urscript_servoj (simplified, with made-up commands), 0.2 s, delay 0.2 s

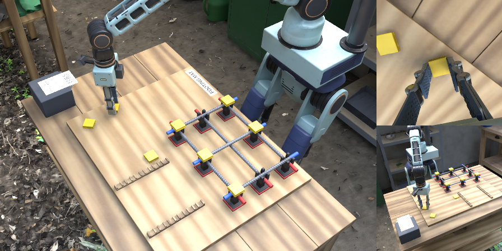R joints 20 62 2 59 -3 60 21, 645 -213 890, -1 0 -100, -62 -78 1, 33. Torso joints 407. Base. Camera 1027 765 1893, -39 -55 -73, -82 57 0
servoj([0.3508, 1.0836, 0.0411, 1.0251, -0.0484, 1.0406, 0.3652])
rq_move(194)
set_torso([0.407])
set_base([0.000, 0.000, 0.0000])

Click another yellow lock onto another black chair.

servoj([0.3509, 1.0800, 0.0410, 1.0260, -0.0481, 1.0431, 0.3650])
rq_move(211)
set_base([0.000, 0.000, -0.0001])
